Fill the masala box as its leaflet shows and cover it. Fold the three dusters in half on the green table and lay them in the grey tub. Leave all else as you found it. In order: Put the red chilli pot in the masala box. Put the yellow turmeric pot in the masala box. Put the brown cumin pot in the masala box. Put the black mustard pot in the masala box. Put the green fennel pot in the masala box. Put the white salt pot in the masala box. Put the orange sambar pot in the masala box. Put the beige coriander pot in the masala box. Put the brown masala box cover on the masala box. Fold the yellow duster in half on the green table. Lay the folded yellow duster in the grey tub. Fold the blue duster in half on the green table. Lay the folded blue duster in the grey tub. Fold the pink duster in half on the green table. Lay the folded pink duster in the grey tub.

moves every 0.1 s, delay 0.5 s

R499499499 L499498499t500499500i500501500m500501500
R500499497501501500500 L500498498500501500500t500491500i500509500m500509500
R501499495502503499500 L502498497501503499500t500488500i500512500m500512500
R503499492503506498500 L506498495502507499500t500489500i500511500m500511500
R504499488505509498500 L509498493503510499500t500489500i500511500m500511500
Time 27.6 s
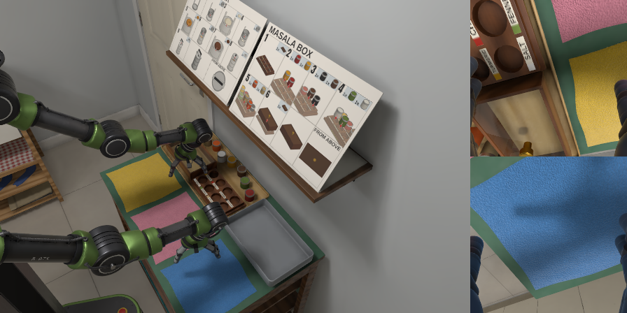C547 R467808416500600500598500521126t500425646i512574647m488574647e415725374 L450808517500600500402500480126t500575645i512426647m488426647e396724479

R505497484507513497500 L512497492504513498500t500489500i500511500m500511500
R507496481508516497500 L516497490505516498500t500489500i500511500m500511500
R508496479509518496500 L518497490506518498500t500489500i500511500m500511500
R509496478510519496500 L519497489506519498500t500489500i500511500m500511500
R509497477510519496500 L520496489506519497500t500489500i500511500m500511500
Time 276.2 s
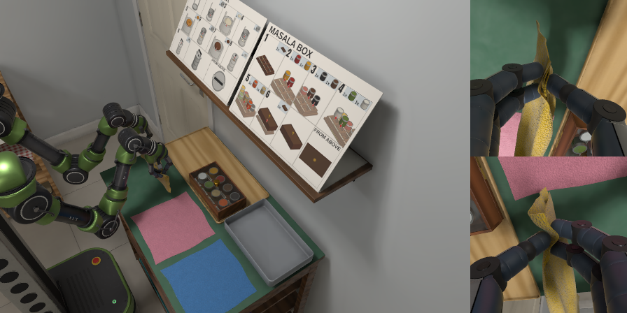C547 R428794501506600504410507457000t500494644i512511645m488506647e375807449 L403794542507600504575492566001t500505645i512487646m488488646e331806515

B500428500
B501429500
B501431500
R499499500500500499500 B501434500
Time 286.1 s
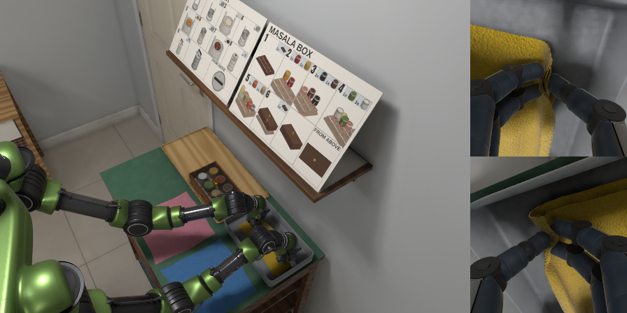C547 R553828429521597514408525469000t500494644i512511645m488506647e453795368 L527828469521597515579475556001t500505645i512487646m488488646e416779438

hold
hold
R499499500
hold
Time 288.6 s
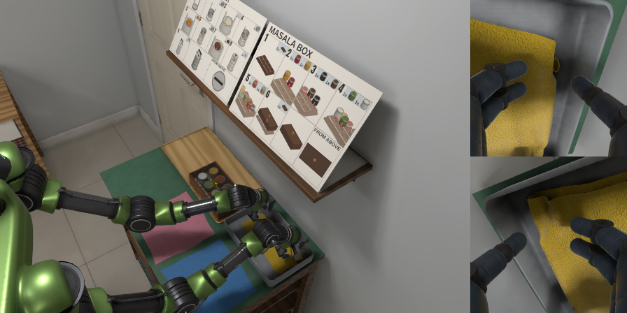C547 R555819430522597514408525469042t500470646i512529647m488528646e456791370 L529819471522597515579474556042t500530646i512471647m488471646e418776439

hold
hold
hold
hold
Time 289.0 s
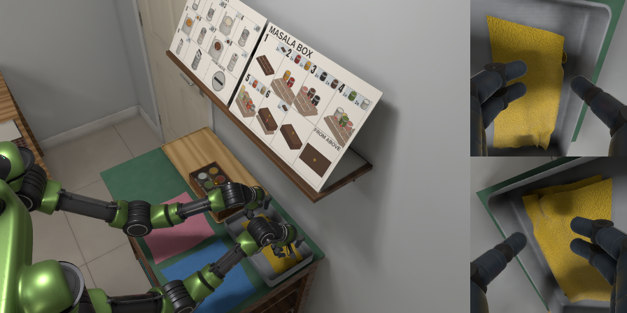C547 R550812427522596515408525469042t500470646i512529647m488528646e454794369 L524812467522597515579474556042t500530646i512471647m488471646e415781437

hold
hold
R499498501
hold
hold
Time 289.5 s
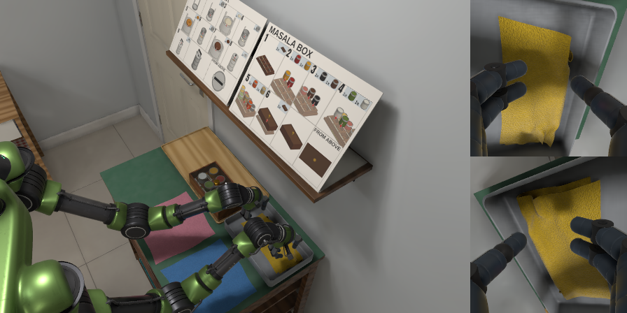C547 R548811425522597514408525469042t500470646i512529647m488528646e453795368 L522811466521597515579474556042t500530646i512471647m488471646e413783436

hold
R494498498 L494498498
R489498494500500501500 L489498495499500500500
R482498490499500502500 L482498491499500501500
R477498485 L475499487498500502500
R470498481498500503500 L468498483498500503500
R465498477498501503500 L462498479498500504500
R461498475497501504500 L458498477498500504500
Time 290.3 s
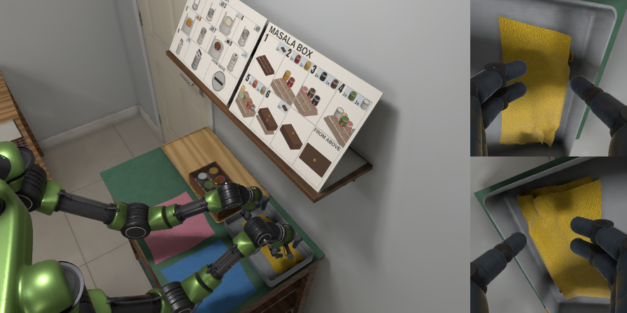C547 R548811426522597514408525469042t500470646i512529647m488528646e453795368 L522811466521597515579474556042t500530646i512471647m488471646e413783436

R459498474497501505500 L456498476497500504500
R458498474497501505500 L455499477497500504500
R458500474497501505500 L455499476497500505500
R458502473497500505500 L456501476497500505500
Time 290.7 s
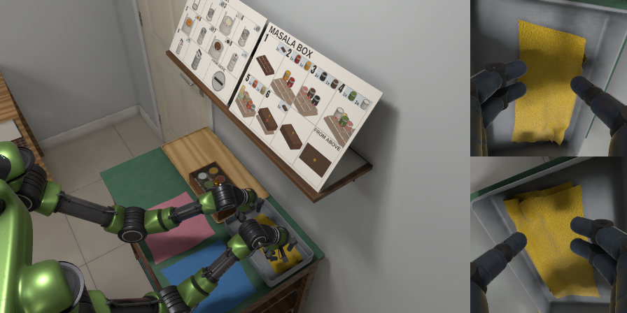C547 R542810422520597514408523469042t500470646i512529647m488528646e449799366 L516811462520597513579476557042t500530646i512471647m488471646e409788435

R458504473497500505500 L456503475497500505500
R459506473496500505500 L457506475497500505500
R459508474496500505500 L457509474497500506500
R459510474496500506500 L458511475496500506500
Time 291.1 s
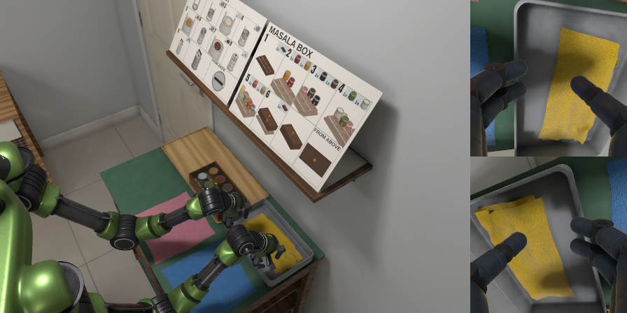C547 R530810414516598511407518469042t500470646i512529647m488528646e443804362 L503810455516598511580481557042t500530646i512471647m488471646e401795432

R459511474496500506500 L458512475496500506500
R459512474496500506500 L459513474496500506500
R459514475496500505500 L459514474497500506500
R460517475497500505500 L461517475497500505500
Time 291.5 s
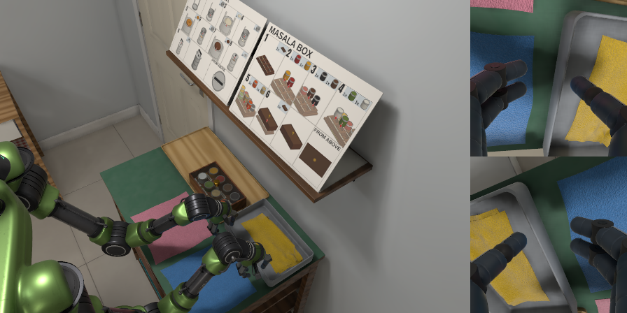C547 R517811405511599508406513469042t500470646i512529647m488528646e435809357 L489811447512599508581486557042t500530646i512471647m488471646e394802429

R462520477497500505500 L462520477497500505500
R468524480497500505500 L468524481497500505500
R474526484 L474526484
R482527489498500503500 L482527489498500503500
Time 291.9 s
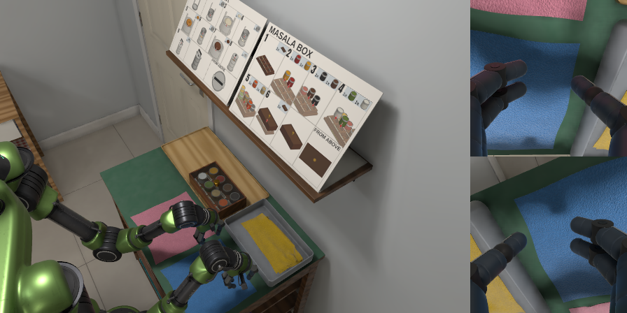C547 R504815397506600504405506468042t500470646i512529647m488528646e427813351 L477815439506600504581493558042t500530646i512471647m488471646e386806426

R488525493 L488525493
R493521496 L494521496
R497516498 L497516498
R498510499 L498510499
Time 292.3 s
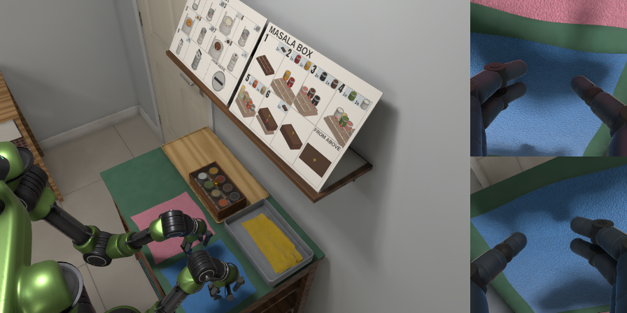C547 R493821389501600500405501468042t500470646i512529647m488528646e418816345 L465821431501600501581499558042t500530646i512471647m488471646e377811424

L499505500
hold
R499500500
hold
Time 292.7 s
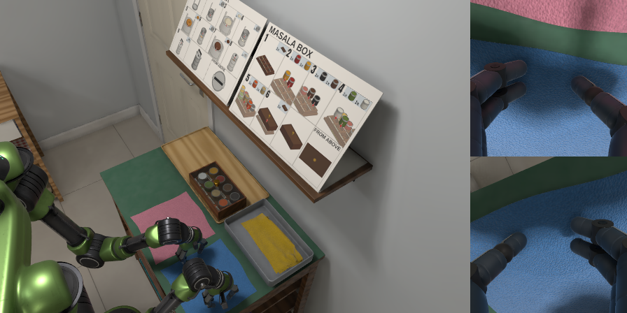C547 R488829386498600499405498468042t500470646i512529647m488528646e411817341 L460829428498600499581502558042t500530646i512471647m488471646e371813424

hold
hold
hold
R499500500 L499500500
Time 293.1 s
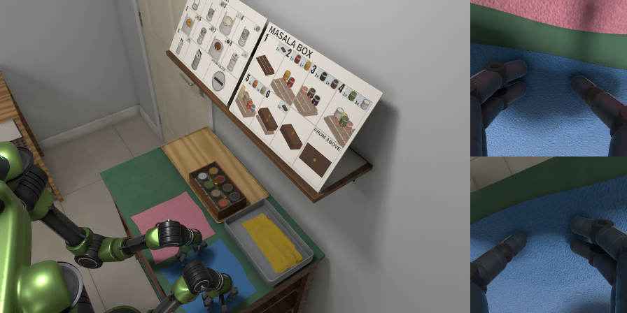C547 R488831386498600499405497468042t500470646i512529647m488528646e410818340 L460832428498600499581502558042t500530646i512471647m488471646e370813424

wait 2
R499500500 L499500500
R499502500 L499502500
R499503500
R499504500 L499502500
R499504500
R499505500 L499502500
R499504500 Lt500500499
Lt500499499
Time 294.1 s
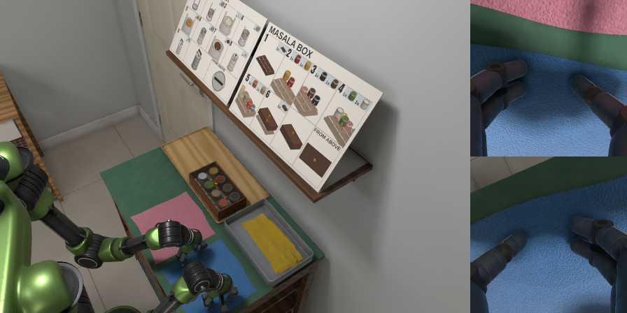C547 R488832386498600499405498468042t500470646i512529647m488528646e409818340 L460832428498600499581502558042t500530646i512471647m488471646e370813424

hold
hold
Rt500503500i500496500m500496500 Lt500496500i500504500m500504500
Rt500504500i500495500 Li500505500m500505500
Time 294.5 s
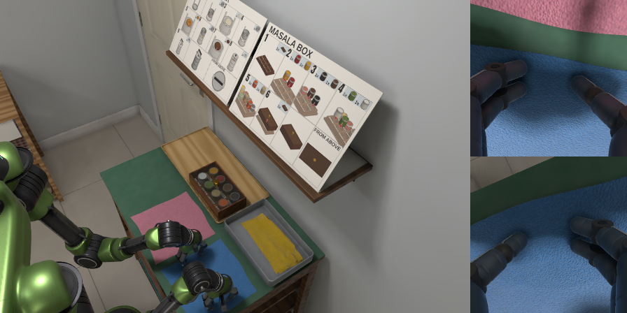C547 R488832386499600499405498468041t500470645i512529647m488529646e409818339 L460832428499600499581502558042t500531646i512471647m488471646e369813424

R499503500m500495500 L500502500
R499502500t500505500i500495500 Lt500496500i500506500m500505500
Ri500495500m500495500 Lt500496500i500501499m500505500
Rt500505500i500495500m500495500 Lt500496500
Rt500500499i500495500m500495500 Lt500496500m500505500
R497503499t500499500i500495500m500495500 Lt500496500m500505500
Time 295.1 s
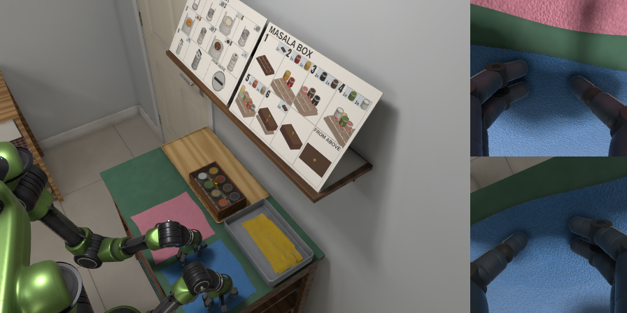C547 R488832386499600499405498468040t500471645i512527647m488528647e409818339 L460832428498600499581502558038t500528645i512472647m488475646e369813424

Ri500495500m500494500 L498502499t500496500i500499500
Ri500495500 Lt500495500m500505500
R499502500i500494500m500494500 Lm500505500
Ri500494500m500494500 L498503499t500494500m500505500
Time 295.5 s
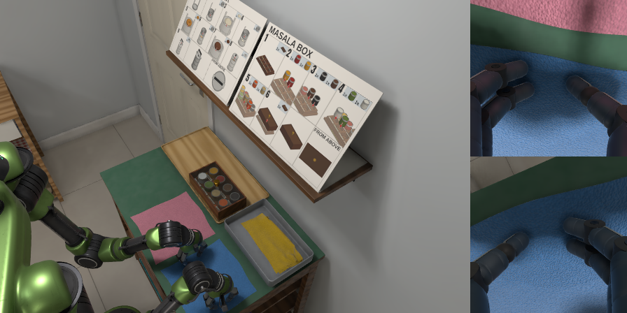C547 R489832386499600499405499468034t500472646i512522647m488524647e409818339 L461832428498600499581502558032t500525645i512472646m488479646e370813424

R500503500i500494500m500498500 Lm500505500
R500503500i500493499m500499499 Lt500494500m500505500
Rt500501500i500497499m500497499 Lt500493499m500505500
Rt500505499i500494498m500494498 L498503499t500492499m500505500
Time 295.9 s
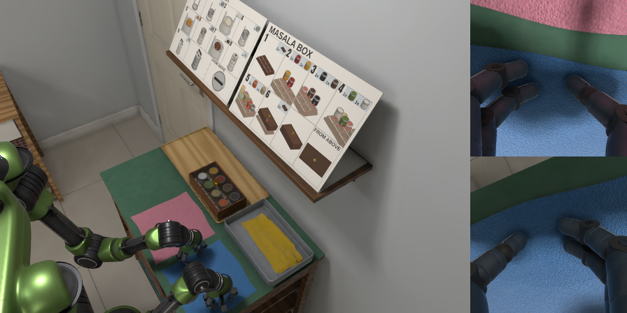C547 R488832386498600499405498468032t500470646i512518647m488522647e409818339 L461832429499600499581501558029t500525646i512472646m488484647e369814424

Rt500508498i500492497m500493498 Lt500492499m500505500
R500502500t500509498i500490497m500493498 Lt500492499m500505500
R500502500 Lt500492499m500505500
Rt500504499i500491497m500496499 Lt500492499m500505500
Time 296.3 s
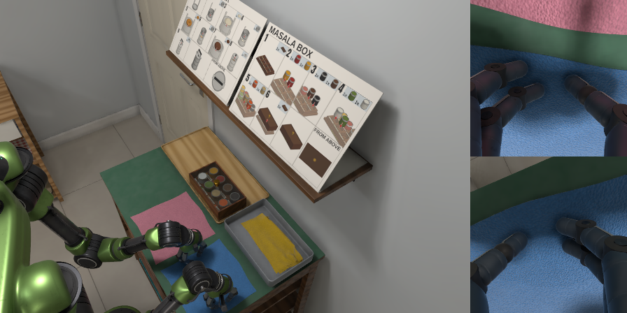C547 R488832386498600499405497468030t500470646i512516648m488520647e409818339 L461832429499600499581501558026t500524647i512472646m488490647e369814424

R500502500t500503500i500492498 Lt500492499
Rm500497500 Lt500492499
R498502499t500503500i500496500m500497500 Lt500492499
Rm500497500 L497502499t500492499
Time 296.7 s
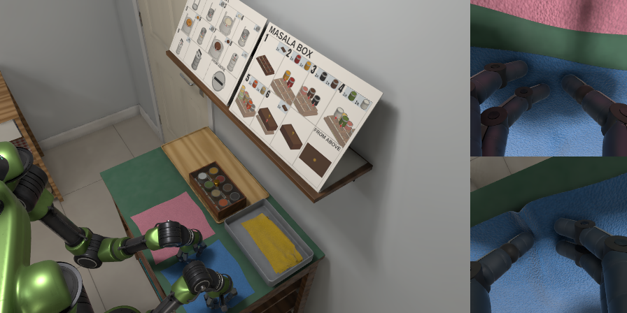C547 R488833386498600498405497468018t500478644i512513646m488513645e409818340 L461832429499600499581501558020t500521647i512472646m488496647e369814424

Rt500503500i500497500 Lt500492499
R498503499t500504499m500497499 L497503499t500492499
Lt500492499
Ri500498500 L498503499t500492499
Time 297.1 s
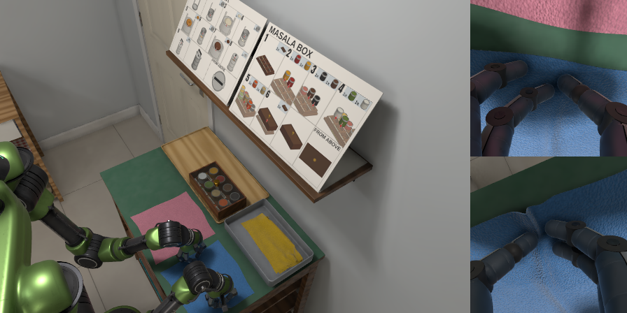C547 R488833386498600499405498468010t500481644i512505644m488510645e409818339 L461832429499600499581501558014t500517647i512472646m488500647e369814424

Lt500491499
Lt500491498
Rt500504500m500497500 L497503499t500492498
Lt500492496i500502500m500504498
Lt500490495i500505500m500507497
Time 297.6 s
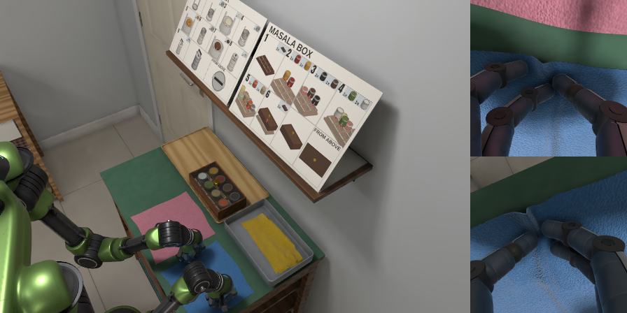C547 R488833386499600499405498468007t500481643i512502644m488508645e409818339 L461832429499600499581501558009t500512647i512472646m488499647e369814424

Rt500505499i500499500m500497499 Lt500489494i500506499m500508496
hold
Rm500497499 Lt500491496
Rt500505499i500499500 L499502500
L499503500
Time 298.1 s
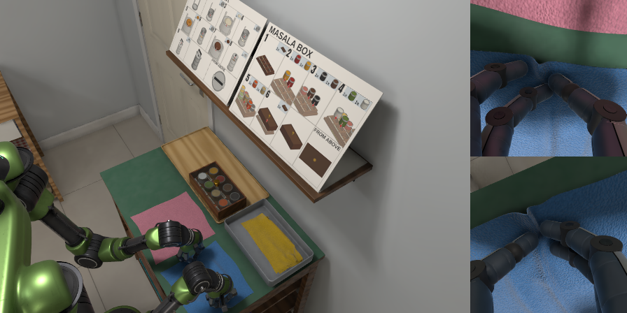C547 R488833386499600499405499468006t500482644i512501644m488508645e409818339 L461832429499600499581501558005t500508647i512472646m488499647e369813424

Rm500498499
Ri500499499m500498500
Rt500504499
hold
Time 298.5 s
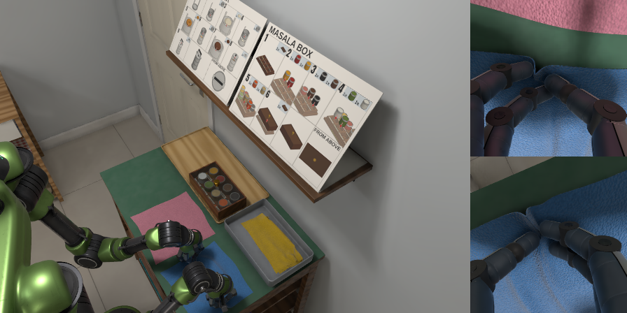C547 R488833386499600499405499468003t500483644i512500644m488506645e409818339 L461832428499600499581502558000t500505645i512477645m488500646e369814424

Ri500499500
hold
L498502500
R498503499
hold
hold
L499503500
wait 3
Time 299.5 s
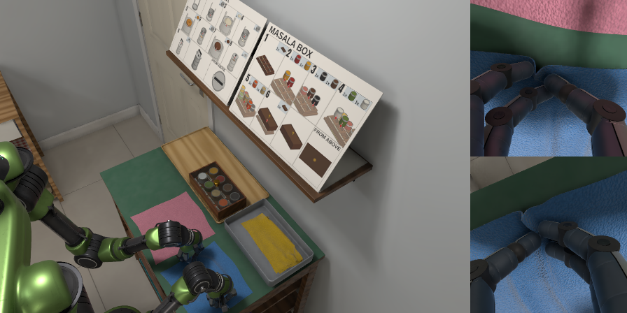C547 R488833386499600499405498468000t500484643i512499644m488503644e409818339 L461832428499600499581502558000t500504645i512478645m488499646e369814424

R498500500t500503500i500501500m500502500 L498500500t500495497m500504498
R498497499t500497501i500512502m500510502 L498496499t500506500i500499501m500492500
R497494499500500500500t500491502i500523502m500519502 L497494498501500500500t500518500i500497501m500481500
R496493498501500499500t500489502i500523502m500521502 L496493497502500498500t500520501m500477500
R496493497502499497500t500491501i500518501 L494494495502500497500t500516501i500498501
R495496497502498497500 L492498495502500497500m500489500
R496499497m500503500 L493501495
R497503498 L495504496501500498500
R498505498 L497505497t500501500
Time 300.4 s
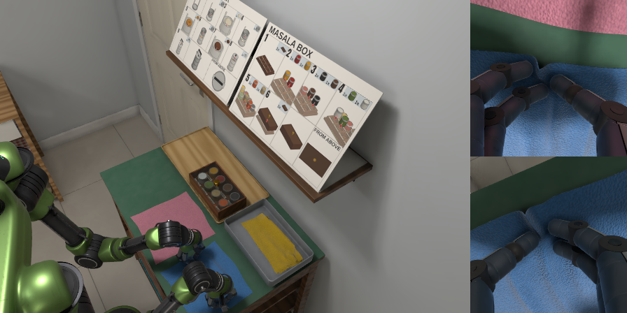C547 R488832386498600499405498468017t500480645i512513646m488515646e409818339 L460832428498600499581502558015t500514645i512476646m488489646e369814424

R498505499 L498505499
hold
L499502500
R499502500500500499500m500502501
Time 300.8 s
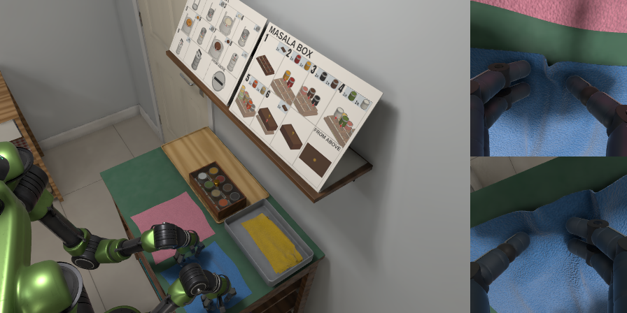C547 R487831385501600501406501467035t500473645i512525646m488526647e407818338 L459831427501600501581498558034t500526646i512474647m488475646e367814424

hold
Rm500503501
L499501500
R500502499m500504502
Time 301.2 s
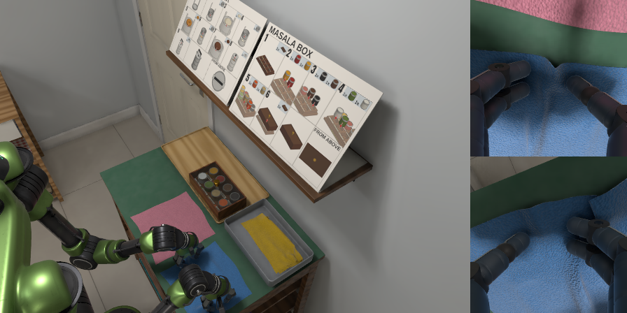C547 R487832385501600501406501467035t500473645i512526646m488524646e406818337 L458832426502600501581497558035t500526646i512475647m488474646e365815423

Rm500505502 Lt500496500i500503500m500503500
R499502499500500499500 Lt500495500i500505500m500504500
R499502499501500497500m500505501 L499501500501501499500t500495500m500504500
R500502500 Lt500495500m500504500
R501502500m500506501 L501502501t500497500i500501500m500504500
R504502502 L502502502t500496499i500503499m500502500
R506502503 L503502503t500490496i500509498m500506498
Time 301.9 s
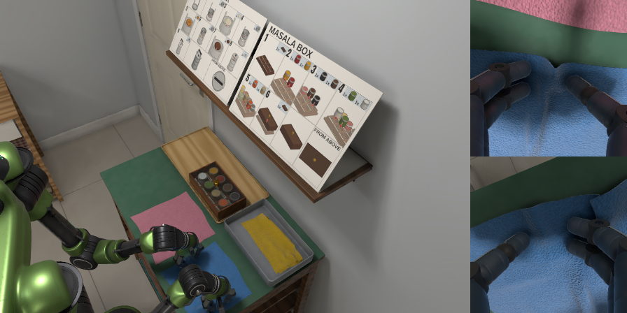C547 R487832385501600501406502467035t500473645i512526646m488524646e406818337 L458832426502600501581498558032t500525646i512475646m488475646e366815423

R508502504 L503501503t500485494i500515497m500510497
R508502504i500497500m500503501 L504501503i500515497m500510497
R509502505i500494500m500501501 L504501503
R508502505i500494500m500497501 L503500502t500500501i500503500m500502500
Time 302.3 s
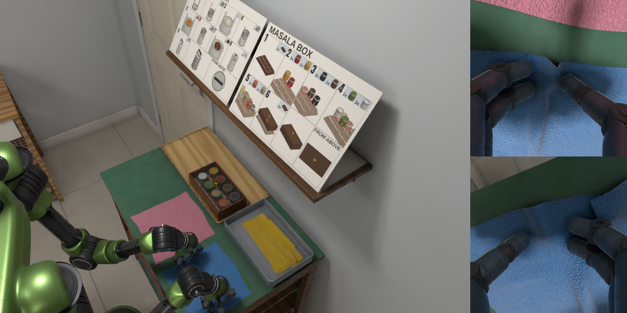C547 R487832385504600502406504467036t500473645i512527646m488526646e405818336 L458832426502600502582497557025t500520646i512475647m488480646e365815423

R508501505i500497500m500493500 L503500502t500503503i500499501m500499501
R508501505i500500499m500489500 L503501502t500504503i500498501m500498501
R508501505i500501500m500486499 Lt500504502i500498501m500498501
R506501504m500485498 L502502502t500503502i500498501m500498502
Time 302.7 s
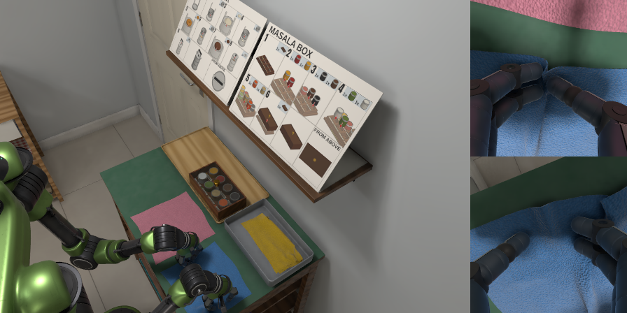C547 R489832386503600502406504467041t500473645i512529647m488533647e407818338 L459833427502600502582497557000t500506640i512488644m488489644e366815424

Rm500485498 Lt500510502i500495502m500493502
R499499500500500500500m500488498 L499500500t500509502i500495502m500493502
R498499499m500495499 Li500495502m500493502
Rm500503500 L498500499m500494502
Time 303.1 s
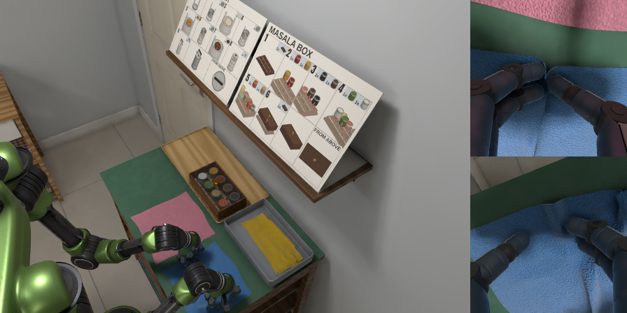C547 R492832387503600502406503466040t500473645i512525646m488536648e409818339 L460833427503600502582497557004t500508643i512487645m488488644e367814424

Rm500506500 Li500495502
hold
Ri500501500m500503500 Lm500495501
R499499500 Lm500496501
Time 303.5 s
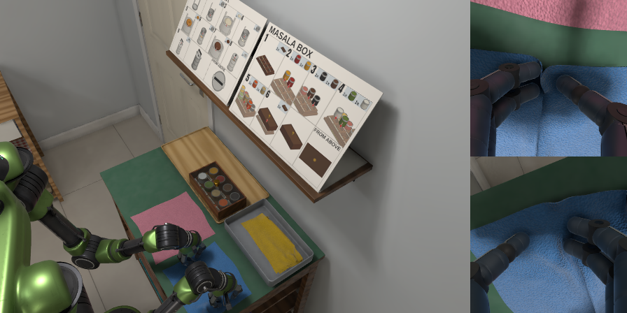C547 R493832388503600502406504467033t500473645i512526647m488520646e410818340 L461832428503600502582497557016t500517645i512484646m488484646e367814424

hold
Li500495501
Rt500496500i500504500m500504500 Lm500498501
R499495500t500493500i500507500m500507500
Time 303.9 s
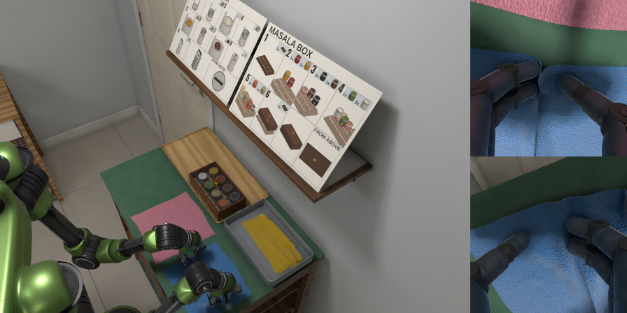C547 R492832388503600502406503466035t500473645i512526647m488525646e410818340 L461832428503600502582496557020t500519645i512483647m488481647e367814424

R499491500
R496489498500499500500
R493490495
R489493491 Li500497501m500499500
R486496489
R485500488
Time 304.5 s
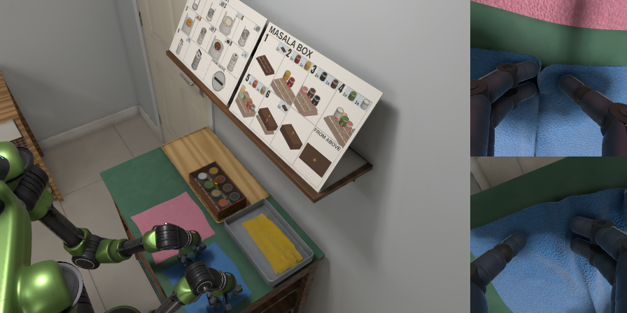C547 R492831388503600502406503467045t500468645i512530647m488530646e410818340 L461832428503600502582496557020t500519645i512481647m488481647e367814424

R485503489
R489506492
R493509496 Li500497501
R497508499
